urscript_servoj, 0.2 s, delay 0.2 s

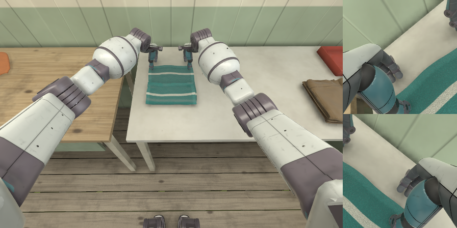R joints 62 10 -35 54 23 -59 15, 930 -105 36, -3 0 -100, 99 13 -3, 55, tips 21 20 153, 30 96 155, 6 96 154. L joints 70 18 -59 53 39 -53 25, 931 114 34, -3 1 -100, -99 14 3, 56, tips 21 -20 153, 30 -96 155, 6 -96 154. Torso joints 542. Base. Head 0 58. Camera 132 0 705, 53 0 -85, 0 -100 0
servoj([1.0797, 0.1774, -0.6035, 0.9365, 0.4080, -1.0371, 0.2561]) # right
rq_move(136) # right
set_thumb([0.021, 0.020, 0.153]) # right
set_index([0.030, 0.096, 0.155]) # right
set_middle([0.006, 0.096, 0.154]) # right
servoj([1.2203, 0.3128, -1.0310, 0.9300, 0.6815, -0.9251, 0.4447]) # left
rq_move(135) # left
set_thumb([0.021, -0.020, 0.153]) # left
set_index([0.030, -0.096, 0.155]) # left
set_middle([0.006, -0.096, 0.154]) # left
set_torso([0.542])
set_base([0.000, 0.000, 0.0000])
set_head([-0.0006, 1.0119])

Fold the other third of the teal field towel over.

servoj([1.0667, 0.1810, -0.6089, 0.9517, 0.4020, -1.0389, 0.2555]) # right
servoj([1.2093, 0.3167, -1.0317, 0.9432, 0.6724, -0.9240, 0.4550]) # left
rq_move(134) # left
set_thumb([0.021, -0.019, 0.153]) # left
set_middle([0.006, -0.097, 0.154]) # left
set_base([0.000, 0.000, 0.0001])
set_head([0.0018, 1.0115])
